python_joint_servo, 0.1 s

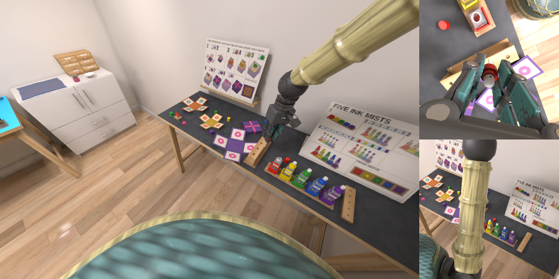R joints 156 7 13 122 -19 -37 5, 610 -153 189, 1 0 -100, -33 94 0, 23. Torso joints 594. Camera 129 16 623, 67 14 -73, 21 -98 0
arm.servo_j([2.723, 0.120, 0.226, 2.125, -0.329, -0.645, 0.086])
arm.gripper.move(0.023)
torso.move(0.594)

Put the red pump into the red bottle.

arm.servo_j([2.721, 0.235, 0.271, 2.156, -0.523, -0.685, -0.231])
arm.gripper.move(0.000)
